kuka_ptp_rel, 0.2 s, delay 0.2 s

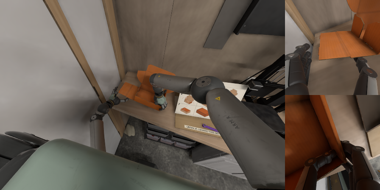R joints 87 -12 -128 50 -68 15 -93, 588 -9 45, 3 -19 -98, -35 -92 17, 2, tips 0 2 137, 23 15 147, 0 21 146, -23 7 143. L joints -2 -7 36 100 -44 -26 68, 606 339 82, 93 -12 -33, -24 -91 -34, 118, tips 0 68 145, 23 -68 147, 0 -68 147, -23 -67 147. Torso joints 921. Base. Camera 125 19 718, 62 17 -76, 26 -97 0

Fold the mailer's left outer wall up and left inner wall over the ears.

R: PTP_REL {A1 -0.36, A2 -0.32, A3 0.40, A4 -0.88, A5 -0.42, A6 -0.22, A7 -0.54}
R: GRIP(0.1)
R: SET_thumb({thumb_x 0.0, thumb_y -0.9, thumb_z 2.5})
L: PTP_REL {A1 0.04, A2 0.35, A3 -0.79, A4 -1.47, A5 2.33, A6 1.20, A7 -4.34}
L: GRIP(118.1)
